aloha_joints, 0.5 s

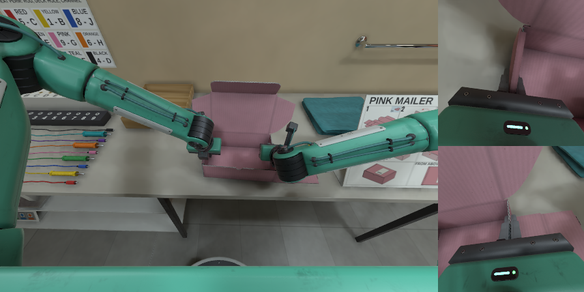R joints 102 44 -124 135 21 -82 113, 551 -204 57, 83 -8 -56, -9 -100 0, 2. L joints 112 19 -125 116 71 -56 98, 543 38 21, 39 -4 -92, -10 -100 0, 9. Torso joints 518. Base. Head 0 47. Camera 133 -10 509, 68 0 -73, 0 -100 -1
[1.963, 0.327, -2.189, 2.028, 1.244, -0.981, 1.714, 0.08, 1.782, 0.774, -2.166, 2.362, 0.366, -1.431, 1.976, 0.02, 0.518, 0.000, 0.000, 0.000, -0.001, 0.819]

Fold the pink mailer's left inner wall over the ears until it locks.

[1.960, 0.326, -2.199, 2.042, 1.183, -0.982, 1.751, 0.04, 1.781, 0.779, -2.167, 2.360, 0.371, -1.423, 1.976, 0.00, 0.518, 0.010, 0.104, -0.001, 0.000, 0.819]
